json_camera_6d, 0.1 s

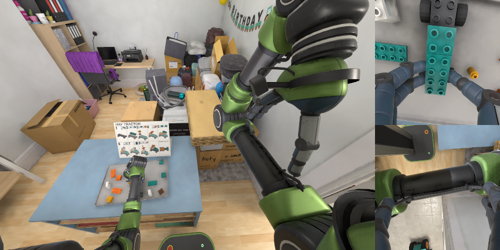R 179 22 267, 0 72 70, -8 -69 72, 126, tips 0 -75 146, 12 74 147, -12 74 147. L -339 381 854, 3 71 70, -99 14 -10, 27, tips 0 21 144, 12 -22 146, -12 -22 146. Base. Camera 1703, 0 -72 -70
{"right": {"position": [0.179, 0.022, 0.267], "rotation": [-0.997, 0.055, -0.056, -0.079, -0.694, 0.716], "gripper": 0.126, "thumb": [0.000, -0.075, 0.146], "index": [0.012, 0.074, 0.147], "middle": [-0.012, 0.074, 0.147]}, "left": {"position": [-0.339, 0.381, 0.854], "rotation": [0.169, 0.687, -0.707, -0.985, 0.138, -0.102], "gripper": 0.027, "thumb": [0.000, 0.021, 0.144], "index": [0.012, -0.022, 0.146], "middle": [-0.012, -0.022, 0.146]}, "base": [0.000, 0.000, 0.000]}

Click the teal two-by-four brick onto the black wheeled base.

{"right": {"position": [0.178, 0.021, 0.268], "rotation": [-0.997, 0.055, -0.055, -0.078, -0.694, 0.716], "gripper": 0.126, "thumb": [0.000, -0.075, 0.146], "index": [0.012, 0.074, 0.147], "middle": [-0.012, 0.074, 0.147]}, "left": {"position": [-0.340, 0.381, 0.853], "rotation": [0.169, 0.683, -0.711, -0.985, 0.137, -0.102], "gripper": 0.030, "thumb": [0.000, 0.023, 0.144], "index": [0.012, -0.024, 0.146], "middle": [-0.012, -0.024, 0.146]}, "base": [0.000, 0.000, 0.000]}
